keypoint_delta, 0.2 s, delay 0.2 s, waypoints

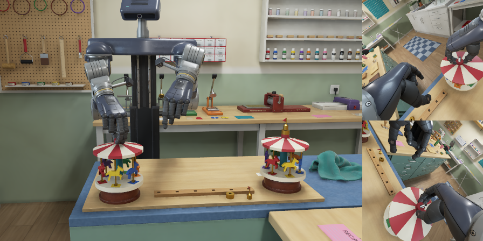R -195 267 973, 1 100 -3, 58 -3 -81, 17, tips 15 29 125, 23 61 125, 6 60 125, -10 43 56, -22 42 51. L -38 215 979, -17 98 4, 25 0 97, 30, tips 15 -15 124, 15 -78 125, 6 -44 75, -9 -40 66, -21 -39 59. Base. Camera 470, 0 21 98, 100 -1 0

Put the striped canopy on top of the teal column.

R499502499510500490493501514t504524492i498487495m499490496r500500500l501499501 L500500500500501495502501504t500500500i500501500m500500499r500499500l500500500 B500499500
